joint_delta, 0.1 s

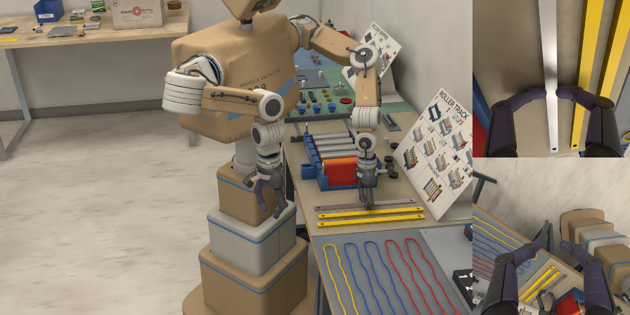R joints 118 48 -124 119 -70 10 -12, 342 -328 185, 0 0 -100, -98 18 0, 27, tips 0 -22 146, 0 21 147. L joints 84 -4 -129 66 -46 5 -60, 426 71 -1, 8 -8 -99, 68 -72 12, 13, tips 0 15 129, 0 -15 130. Torso joints 575. Base. Camera 1014 -1205 995, -58 65 -50, 77 64 -5

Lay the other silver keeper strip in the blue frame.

R500500500500500500500501t500500500 L499500500500501500500487t500485491i500523485 B500500500
